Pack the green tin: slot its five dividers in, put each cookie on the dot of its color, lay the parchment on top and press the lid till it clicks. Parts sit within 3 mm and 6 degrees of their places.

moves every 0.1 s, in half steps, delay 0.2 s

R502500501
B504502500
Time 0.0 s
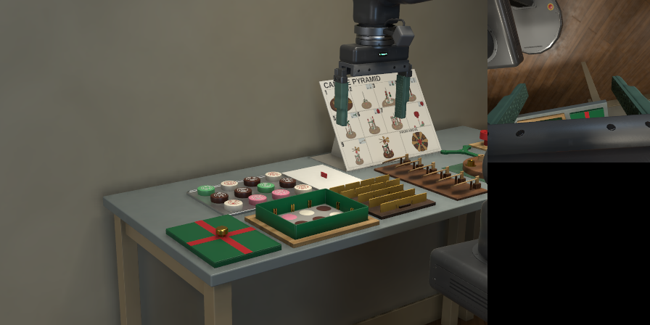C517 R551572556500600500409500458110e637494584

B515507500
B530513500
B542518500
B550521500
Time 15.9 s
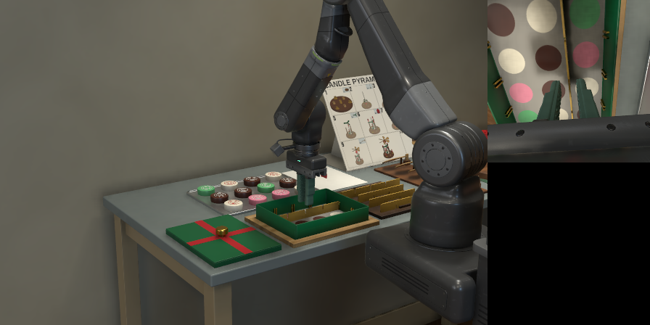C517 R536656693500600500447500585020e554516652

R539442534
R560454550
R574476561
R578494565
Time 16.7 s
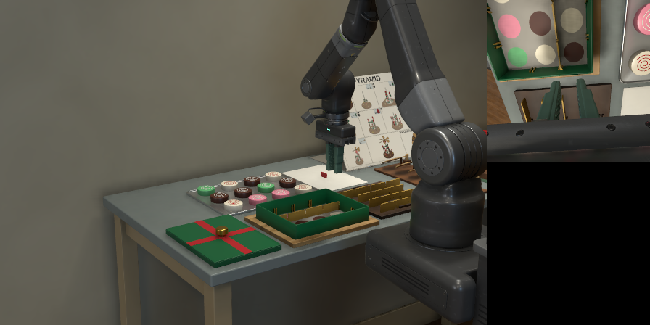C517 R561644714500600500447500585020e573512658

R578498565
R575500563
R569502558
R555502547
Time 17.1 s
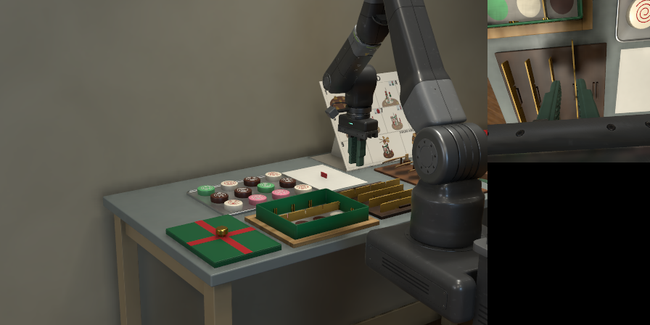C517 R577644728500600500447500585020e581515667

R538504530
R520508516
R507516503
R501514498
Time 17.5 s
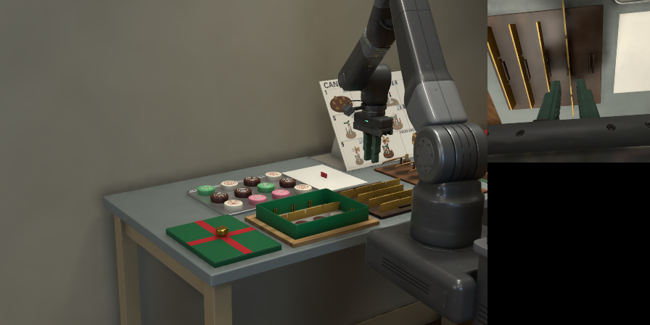C517 R586645736500600500447500585020e585518672

R500506497
hold
hold
hold
hold
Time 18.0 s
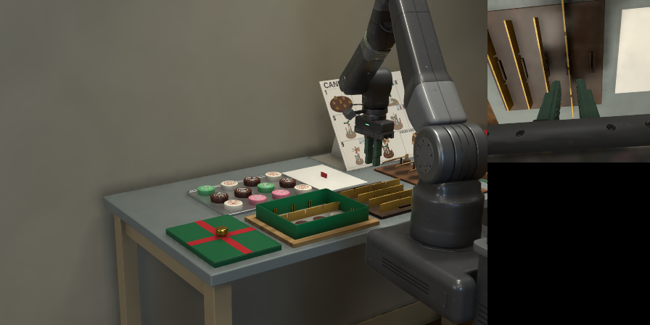C517 R586647736500600500447500585020e585519674

R497498498
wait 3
R500530497
R498560496
R497568498
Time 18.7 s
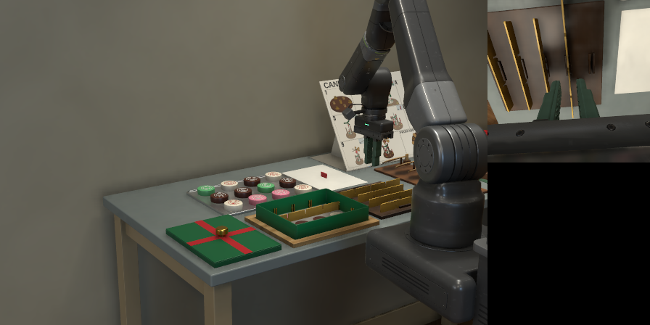C517 R586647736500600500447500585020e584521675

R500560497500500500500
R501550496
R500538497
R498520499
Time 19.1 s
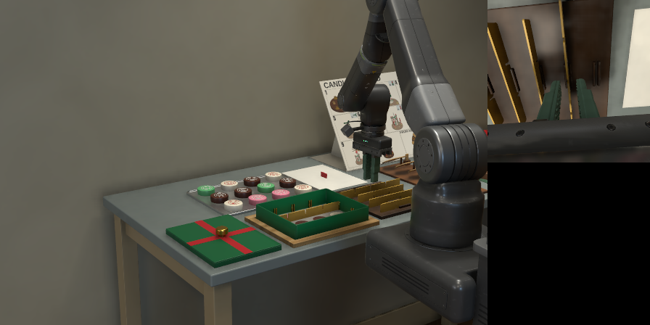C517 R586662736500600500447500585020e582528683

hold
hold
R501498498500500500480
R501498498
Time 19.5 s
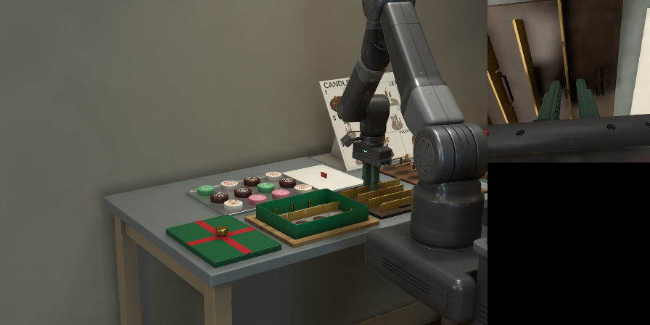C517 R586666736500600500447500585020e582530684

hold
hold
hold
hold
hold
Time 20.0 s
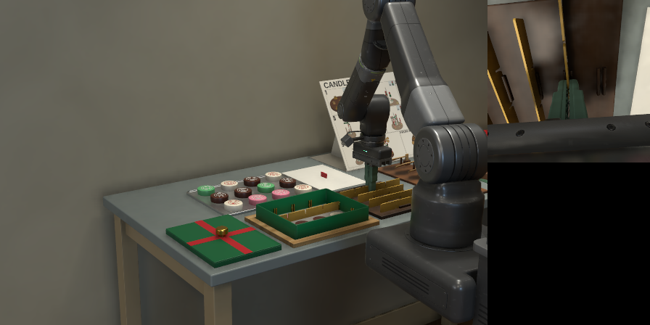C517 R586666736500600500447500585002e582530684

hold
R500480497
R500460497
R500444497
R498438496
R490448487500498500500
R480464471500496500500
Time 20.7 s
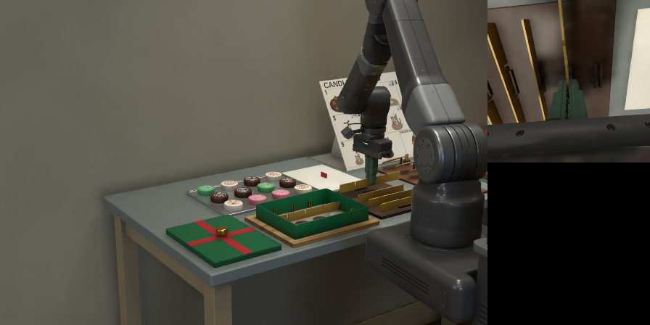C517 R586657736500600500447500585002e583524678

R462480449500492500500
R447488429500490500500
R440494419500490500500
R440498419500488500500
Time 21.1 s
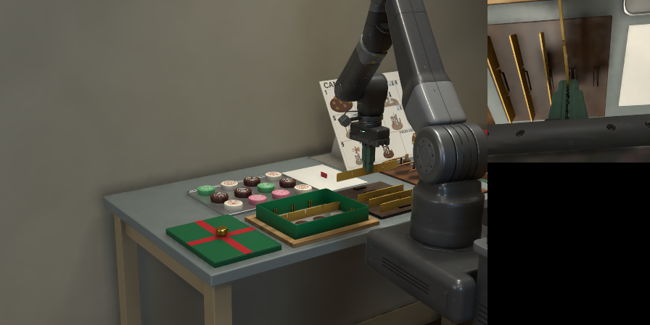C517 R581650730500600500444500583002e581519672

R440500419499488502500
R438500417499488502500
R440498419500488500500
R440498419500488500500
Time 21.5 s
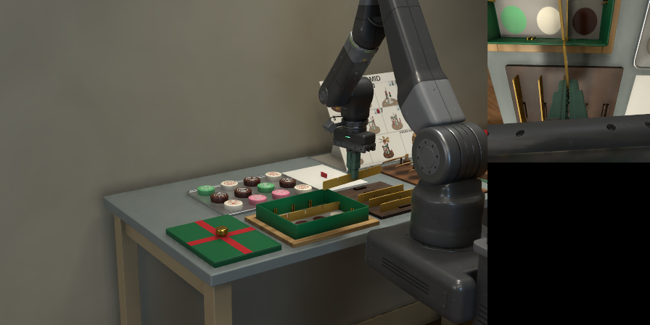C517 R566650711500600500436500577002e572513660

R440498419499490502500
R441500420499490502500
R446502424499490502500
R453506434500490500500
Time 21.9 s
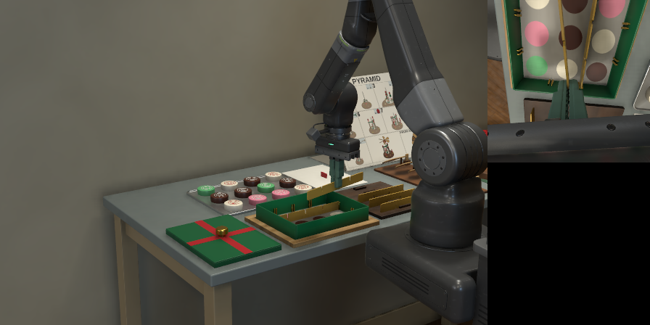C517 R553650693500600500430500572002e565510649

R468510454500492500500
R482516475
R493526489
R500532497499502502500
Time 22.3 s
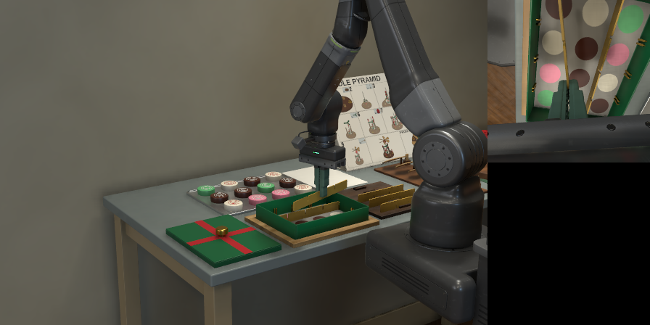C517 R544652681501600500426500567002e559510644

R503526500500516500500
R503516500500530500500
R501508498500536500500
R501506498500534500500
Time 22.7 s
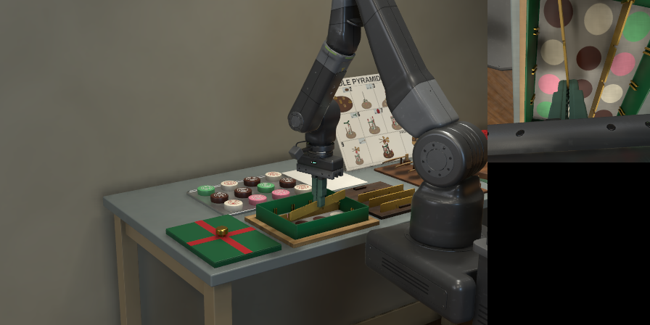C517 R543657681500600500429500570002e556513647

R501504498500522500500
hold
hold
hold
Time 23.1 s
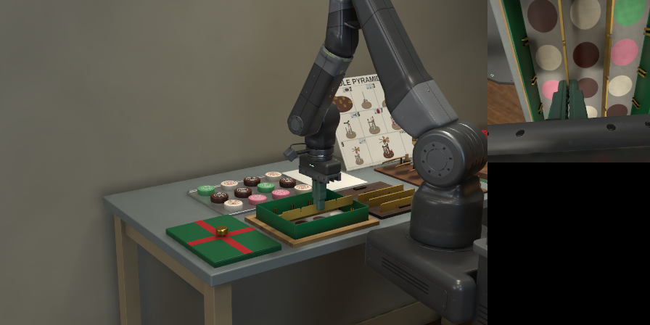C517 R543659681500600500447501585002e554514648

hold
R503498500
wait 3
R504502498
R502506497
R501510498
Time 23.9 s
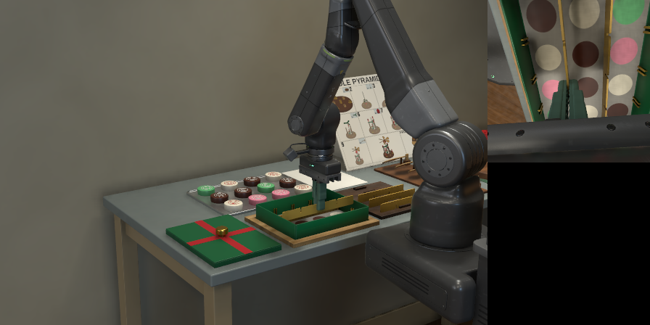C517 R544659681500600500447500585002e554514649

R501512498
R501512498
R501512498
R501508498
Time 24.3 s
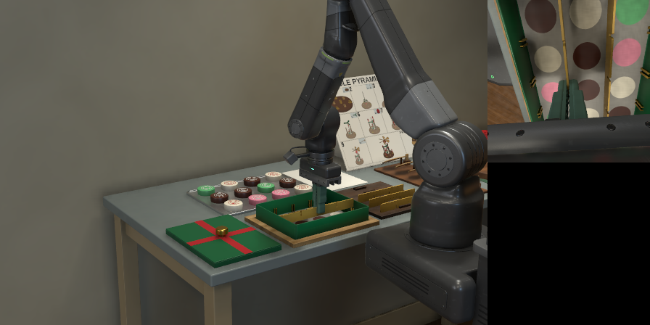C517 R544662681500600500447501585002e553516650

hold
hold
hold
R503506500
R503514500
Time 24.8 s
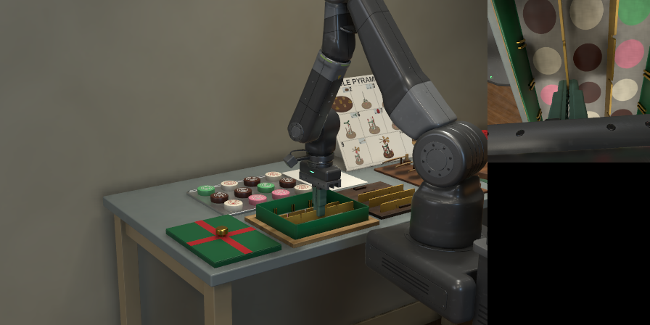C517 R544663680500600500447500585002e552517651

R501518498
R501516498
R501510498
R503506500
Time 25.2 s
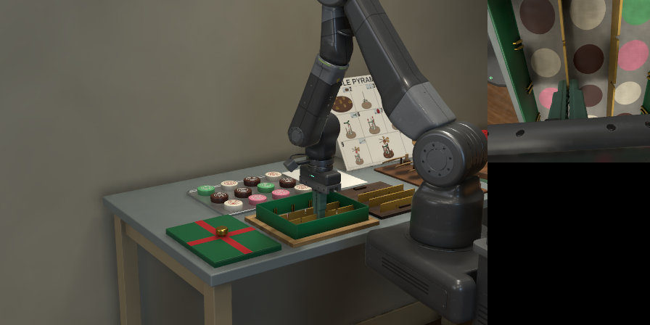C517 R544666680500600500447501585002e549519653

hold
R501500498
hold
hold
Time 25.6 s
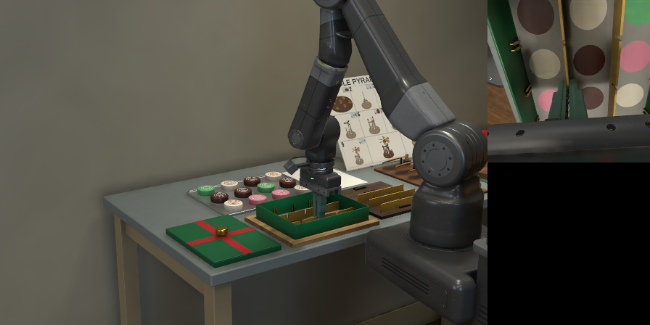C517 R544667680500600500447501585002e549520654

R501500498500500500518
hold
hold
hold
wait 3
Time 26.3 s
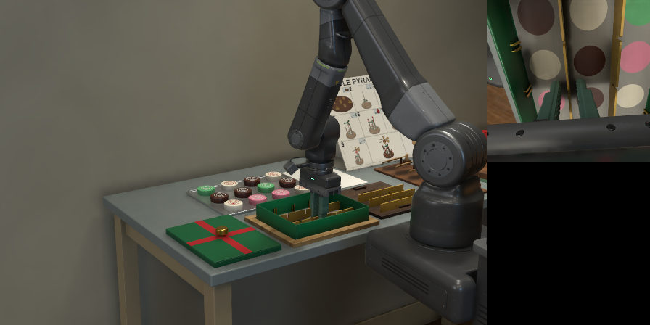C517 R544667680500600499447501585020e549520654

hold
R503482500
R503462500
R501448498
R501442498
R503440502
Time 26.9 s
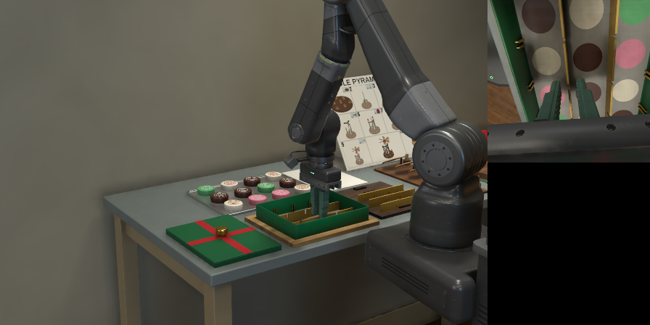C517 R544661681500600500447501585020e553515650

R509442507
R527442524
R548444543
R565464560
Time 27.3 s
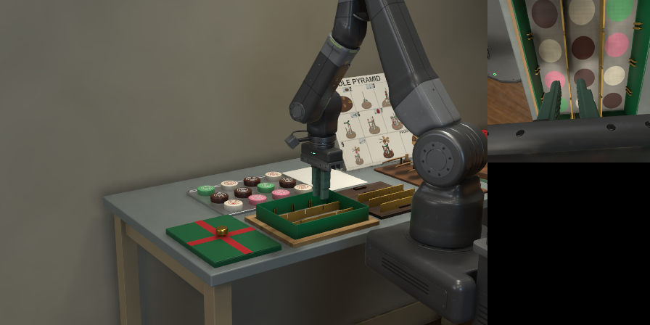C517 R546648683500600500447500585020e563508643

R573488569
R576500571
R576500571
R576500571
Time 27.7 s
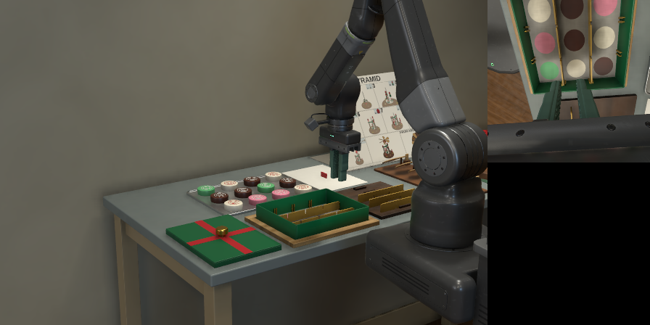C517 R561644697500600499447501585020e573507649

R576500571
R575500570
R573498569
R570500563
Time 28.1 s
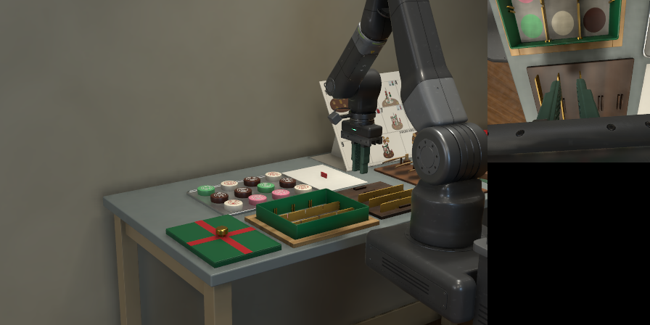C517 R577644713500600499447501585020e581510659

R560500556
R544502541
R527506524
R511514509
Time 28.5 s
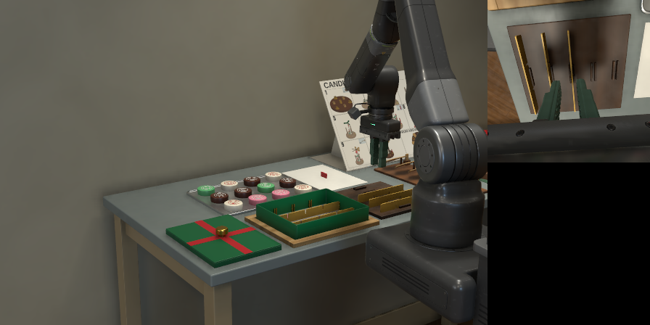C517 R590644725500600499447501585020e587514667

R503516502
R500510497
R500504497
hold
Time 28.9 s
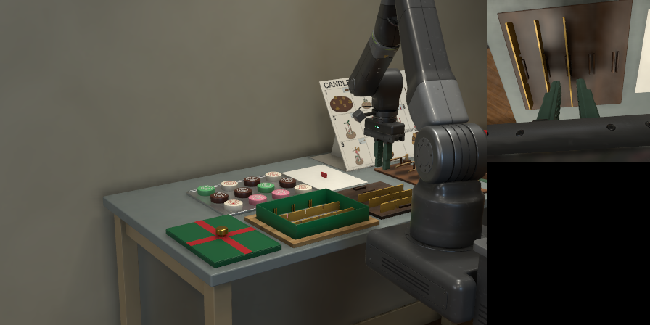C517 R592647727500600499447501585020e587516669

hold
hold
R500498497
R498498496
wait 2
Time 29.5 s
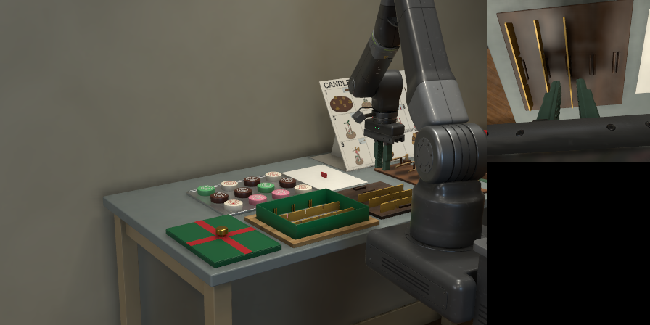C517 R591647726500600499447501585020e587516669

hold
R500528497
R500558497
R498568499
R500560497
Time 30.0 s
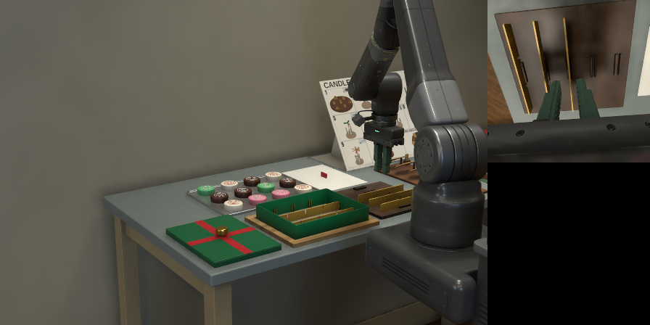C517 R591651726500600499447501585020e587517671

R501550496
R501538498
R501520498
hold
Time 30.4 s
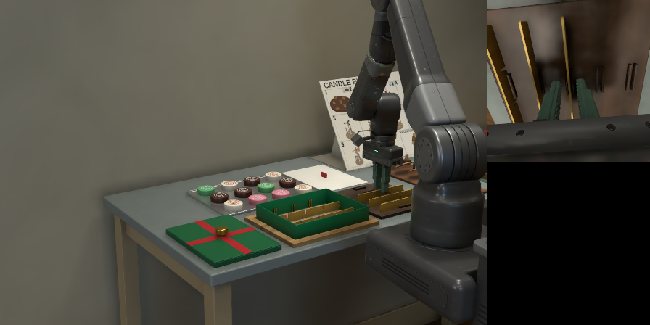C517 R591665726500600499447501585020e585526681

R500498497
R500498497502498501480
hold
R500498497500500500500
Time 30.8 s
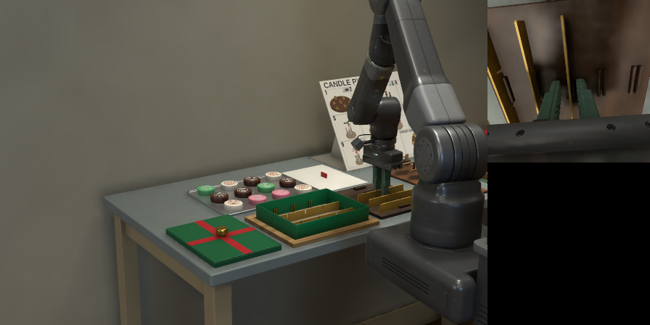C517 R591666726500600500447500584020e585526681

hold
hold
hold
hold
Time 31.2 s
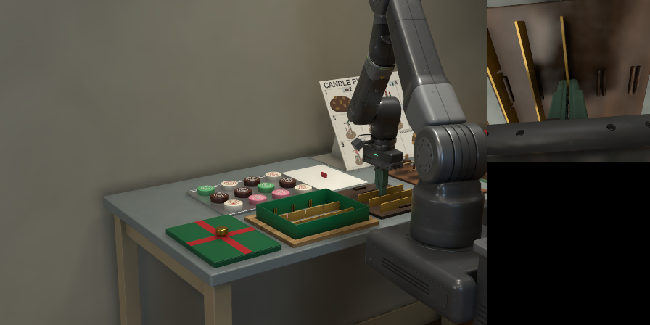C517 R591666726500600500447500584002e585526681

hold
R500480500
R500460500
R500444497
R499440494
R490448490500490500500
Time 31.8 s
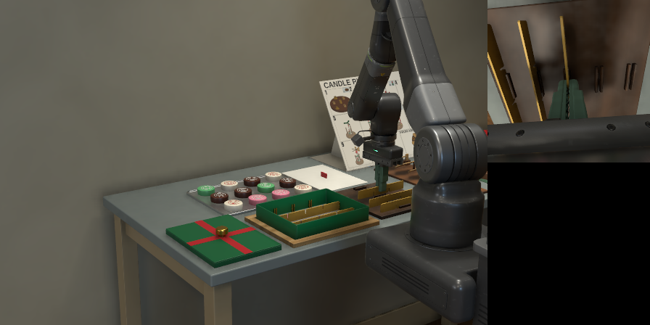C517 R591660726500600500447500584002e586522677

R480464484500480500500
R470480473500472500500
R462490467500466500500
R459494465500462500500
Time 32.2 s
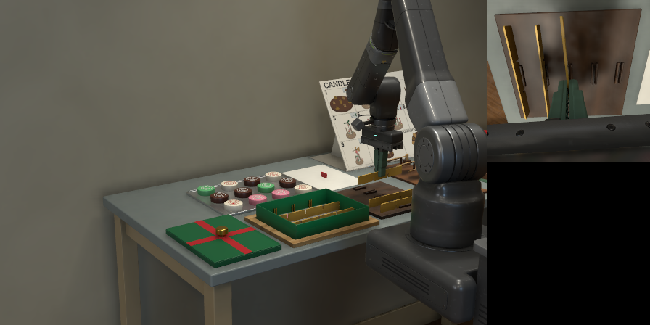C517 R588651724500600500439500579002e585516669

R459498465500462500500
R461498466500464500500
R461498466500464500500
R461500466500462500500
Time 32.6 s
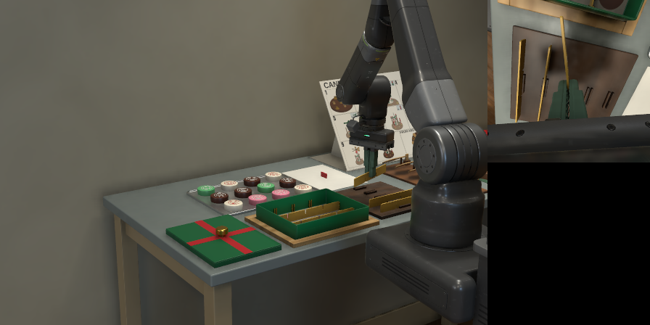C517 R580650717500600500419500559002e580514665

R461500466499462502500
R461498466499462502500
R461498466500462500500
R460498463500462500500
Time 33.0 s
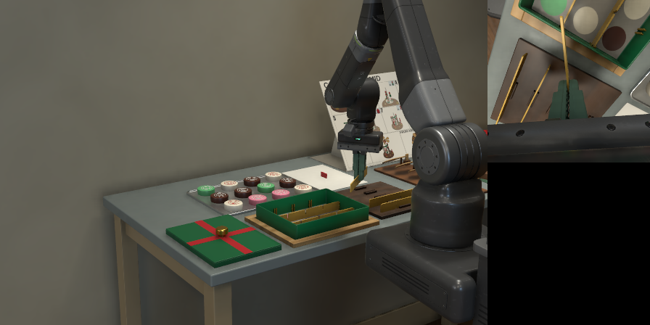C517 R571650710500600500406500534002e575512661

R460498463500464500500
R461498466500464500500
R461500466499462502500
R461502466500462503500
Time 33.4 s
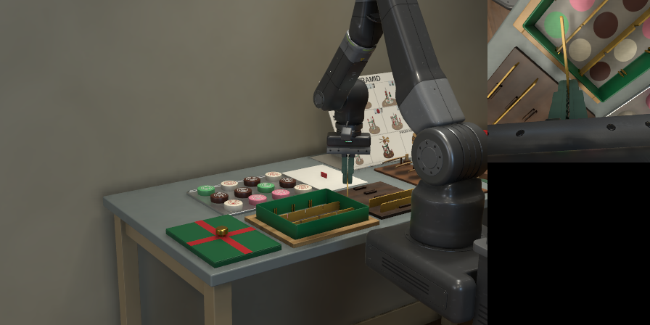C517 R562650703501600500400501507002e570511656

R462506467502464501500
R471510472500470500500
R479516481500480500500
R490526490500490500500
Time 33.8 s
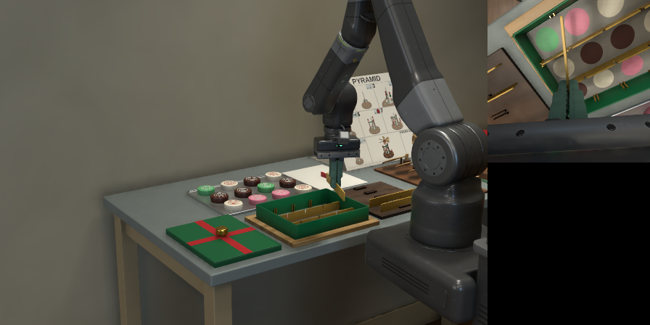C517 R554651696500600500402500479002e565511653

R498532496500494500500
R501526498499484502500
R501516498500472500500
R501508498500464500500
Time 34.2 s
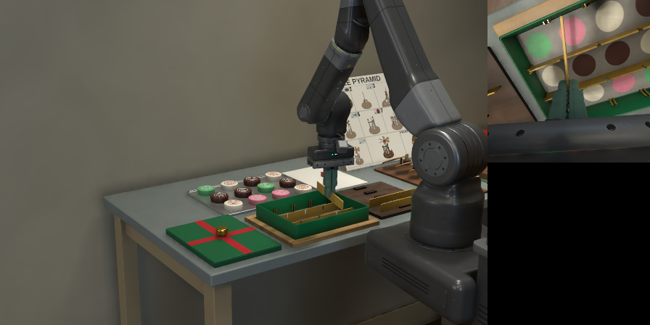C517 R552657694500600500405500470002e561515656

R501506498500466500500
R503502500500478500500
hold
R501498498
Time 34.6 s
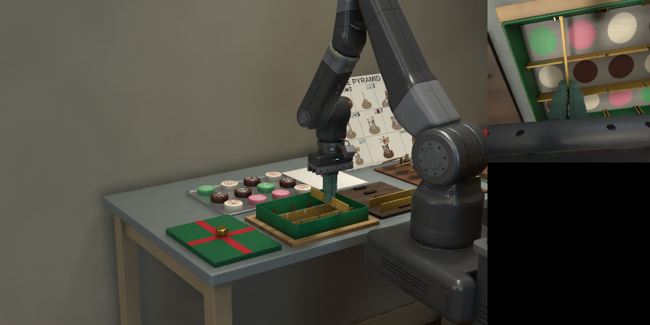C517 R552659694500600500414500448002e560516657

hold
hold
hold
R503500500
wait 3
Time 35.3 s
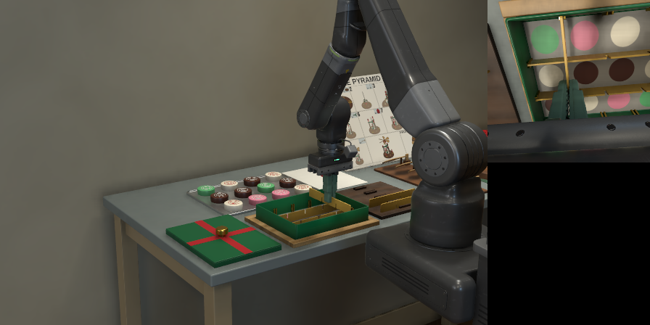C517 R552659694500600500415500447002e560516657

R501502498
R501506498
R501508498
R501510498
R501512498
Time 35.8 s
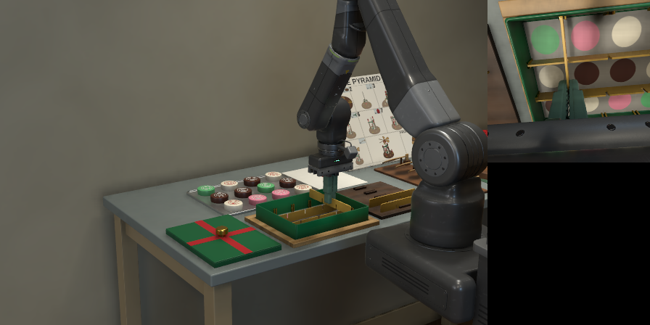C517 R552660694500600500415500447002e560517658

R501514498
hold
R501502498
hold
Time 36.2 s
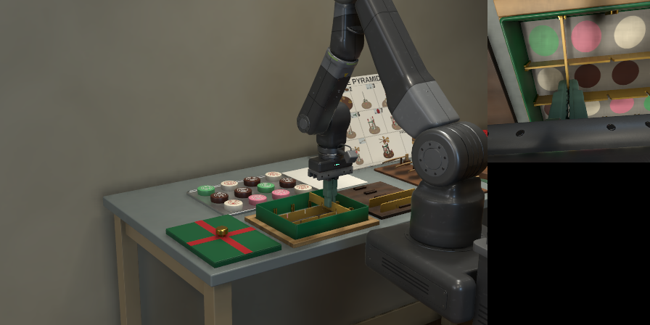C517 R552663694500600500415500447002e558518660

hold
R501506498
R501514498
R500518500
R501516498
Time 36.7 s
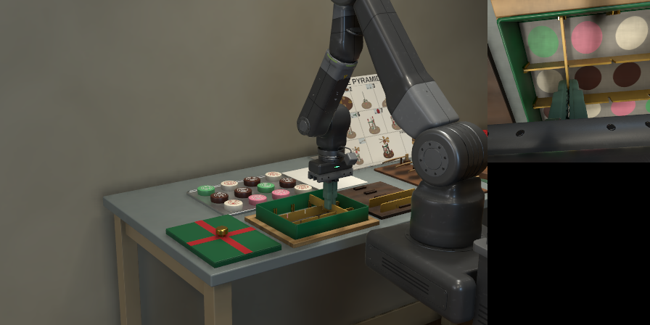C517 R552664694500600500415500447002e557520661

R501512498
R501506498
hold
hold
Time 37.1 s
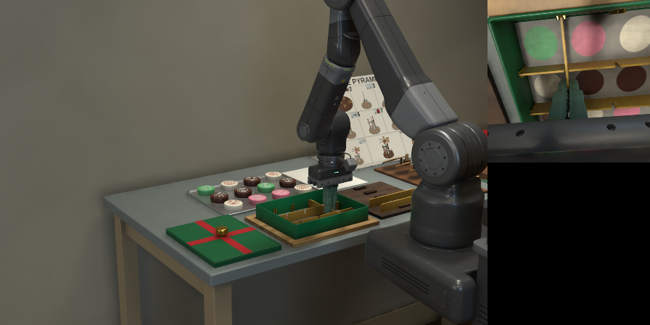C517 R552667694500600500415500447002e556521662

R501502498500500500518
hold
hold
hold
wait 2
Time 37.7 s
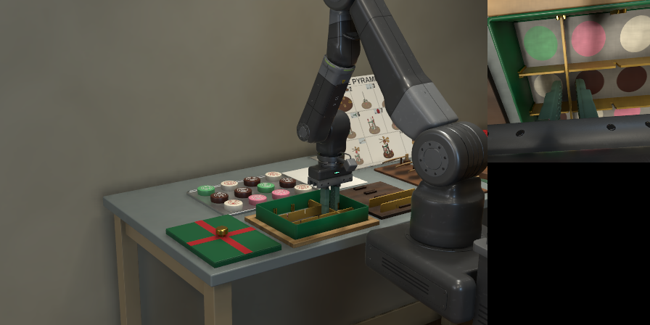C517 R552667694500600500415500447020e556522663

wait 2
R501480498
R501462498
R501448498
R503442500
R504438501500502500500
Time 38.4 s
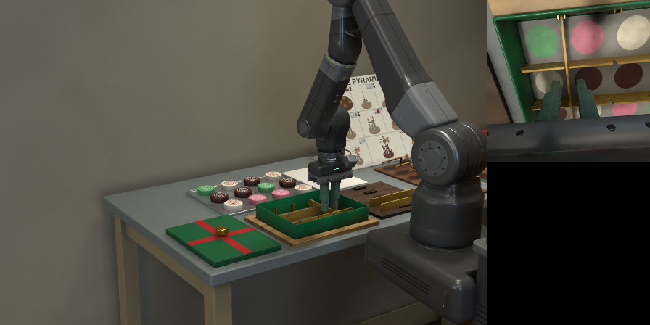C517 R552662694500600500415500447020e559517658

R510440503500508500500
R522446507500520500500
R533454513500532500500
R539468518500538500500
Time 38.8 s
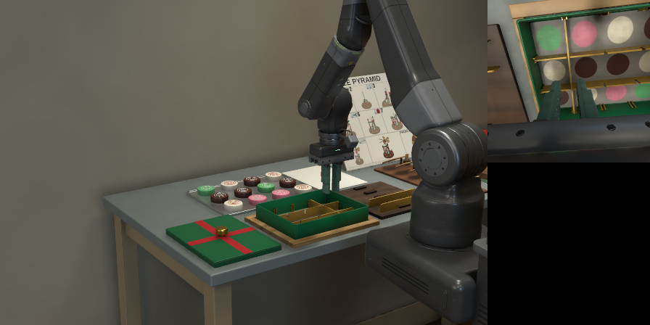C517 R553649695500600500413500451020e567509651

R541482520500538500500
R539494518500538500500
R539498518500538500500
R539498518500538500500
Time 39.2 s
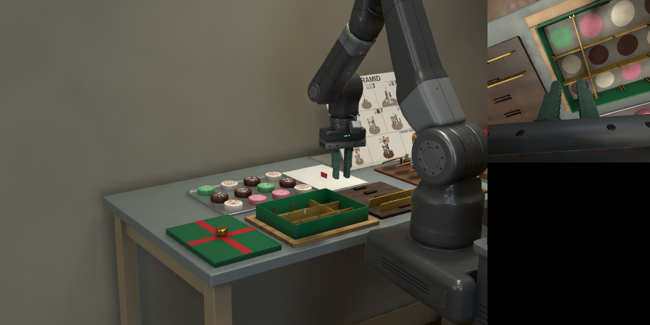C517 R561644699500600500403500476020e574507650

R540498517501538498500
R540500517501538498500
R539500518500538500500
R539498518500538500500
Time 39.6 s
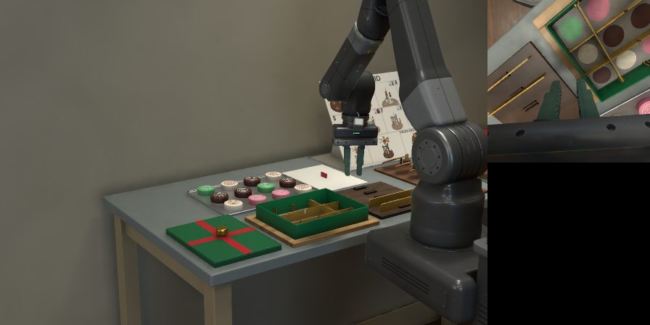C517 R570644703500600500400500505020e578507653

R539498518500540500500
R539500518500540500500
R539500518501538498500
R539498518501538498500
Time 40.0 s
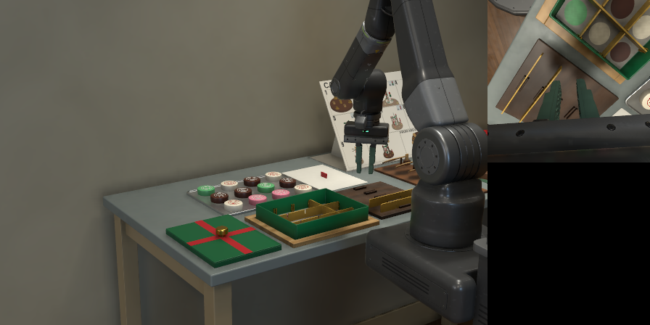C517 R578643708500600500406500534020e582508656

R539498518500538500500
R540500517500538500500
R539500516500538500500
R537498517503538500500
